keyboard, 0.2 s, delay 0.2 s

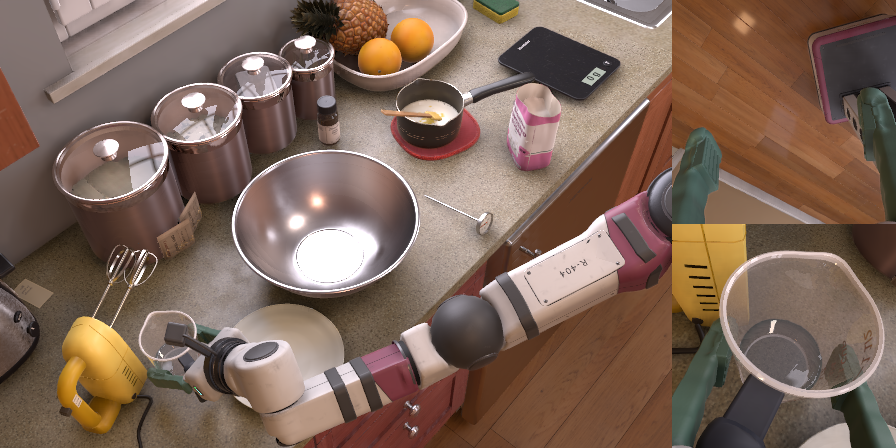R -267 881 515, -70 55 46, 55 -1 84, 66. L 275 778 27, 0 100 0, -18 0 98, 100. Camera 923, -4 76 64, 100 6 0

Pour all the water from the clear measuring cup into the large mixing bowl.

R> d1 r10 s1 x9
